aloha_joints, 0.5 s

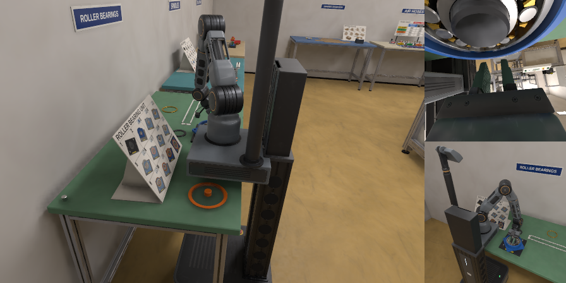R joints 63 32 133 -50 48 -18, 83 -282 94, -64 0 -77, 1 -100 -1, 24. Torso joints 585. Base. Camera 12 1005 677, 8 -87 -49, -99 -12 5
[1.101, 0.560, 2.329, -0.878, 0.833, -0.315, 0.25, 0.585, 0.000, 0.000, 0.000]

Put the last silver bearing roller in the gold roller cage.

[1.099, 0.529, 2.337, -0.858, 0.850, -0.339, 0.25, 0.585, 0.000, 0.000, 0.000]
